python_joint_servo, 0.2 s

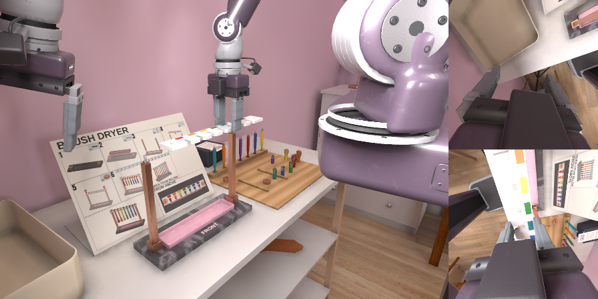R joints -27 45 -16 119 0 31 -56, 413 -10 296, 0 0 -100, 99 -12 0, 43. L joints 29 23 16 96 0 31 -74, 468 412 367, 23 12 -97, -68 -69 -24, 94. Torso joints 876. Base. Camera 18 573 486, 54 -77 -35, -82 -57 -1
right.servo_j([-0.466, 0.787, -0.272, 2.073, 0.005, 0.548, -0.985])
right.gripper.move(0.043)
left.servo_j([0.499, 0.394, 0.277, 1.671, 0.004, 0.539, -1.286])
left.gripper.move(0.094)
torso.move(0.876)
base.move(0.000, 0.000, 0.000)

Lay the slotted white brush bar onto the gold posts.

right.servo_j([-0.481, 0.790, -0.276, 2.053, 0.011, 0.568, -0.975])
right.gripper.move(0.033)
